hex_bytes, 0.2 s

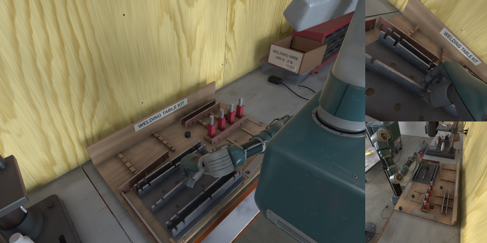R -20 687 528, -10 99 10, -65 -14 74, 0, tips 14 40 124, 23 55 125, 6 55 125, -10 43 56, -22 41 51. Base. Camera 749, -4 62 79, 100 6 0

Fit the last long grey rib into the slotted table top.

80081976E800800800FFF800800800800800800800800800800800800800800800800800800
